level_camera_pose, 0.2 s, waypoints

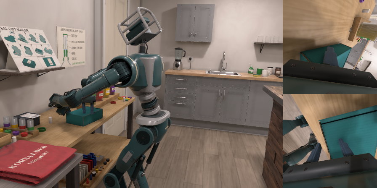R -357 490 1658, 5 100 -3, -90 6 42, 56. L -500 518 1710, 25 66 71, 29 -75 60, 0. Base. Camera 574, 1 20 98, 100 -4 0
R411622664505600497410506542056 L375629677525566571529425560000 B500500500

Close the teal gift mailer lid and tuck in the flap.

R411624664506600497410507542056 L375630677525566571529425560000
